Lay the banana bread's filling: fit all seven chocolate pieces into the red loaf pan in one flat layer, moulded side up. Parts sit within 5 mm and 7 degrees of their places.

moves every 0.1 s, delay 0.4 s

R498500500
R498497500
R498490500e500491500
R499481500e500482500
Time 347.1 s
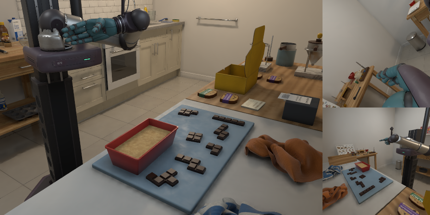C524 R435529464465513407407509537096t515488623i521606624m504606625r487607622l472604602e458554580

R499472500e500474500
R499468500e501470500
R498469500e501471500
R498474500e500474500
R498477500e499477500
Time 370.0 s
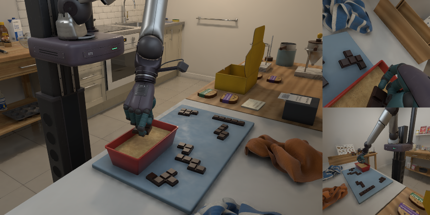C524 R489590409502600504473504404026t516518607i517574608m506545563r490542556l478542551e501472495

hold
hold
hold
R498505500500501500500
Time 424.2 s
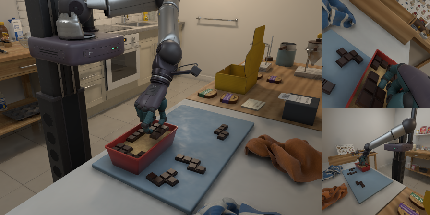C524 R497593416504600495448498415026t516519607i516575608m506545563r490543556l478542551e505505524

R499517502499501499500
R499517501
R499514500
R498509500
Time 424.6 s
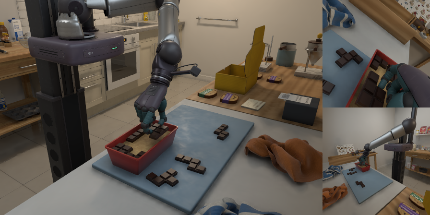C524 R497593416504600495448498415026t516519607i516575608m506545563r490543556l478542551e505505524

hold
hold
hold
Rt500504499i501494498
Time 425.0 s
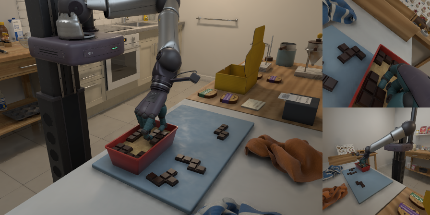C524 R497599417504600494447497415026t516519607i516575608m506545563r490543556l478542551e506509524

Rt500501500i500498500
Rt499499500i500501500
Rt499497501i499503500
Rt500497502i500503500
Ri500502500
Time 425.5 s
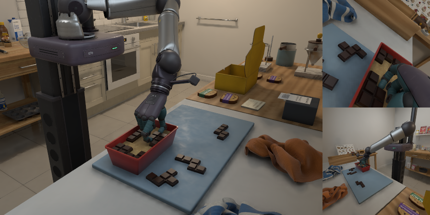C524 R497600417504600494447497415026t516519607i517575608m506545563r490543556l478542551e506510524

Rt500499501i500502501m500500501r500499501l500500501
R499497499t500499500
R499492500r500500501
R499483499m500500501r500500501l500499501
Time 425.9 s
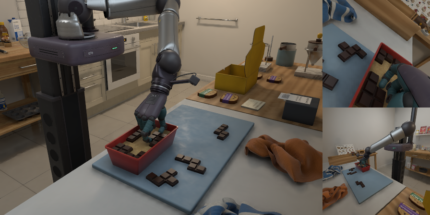C524 R497600417504600494447497415030t516516608i516578608m506545563r490543556l478542551e506509524

R498475500m500499505r500500503l501498503
R499471499503500502500i500499500m500500506r500500504l500500503e498486502
R500472499506500504500m500500506r500500504l501499505e499485498
R500480498506500505500m500500505r500500503l500500503
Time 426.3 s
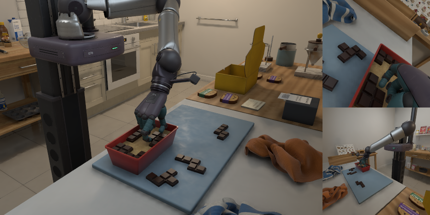C524 R497598417505600494447498415032t516515608i516580609m506545564r490543557l478542552e506509524

R499489499m500499504r500498504
Rr500498504l500500502
Rm500500501
hold
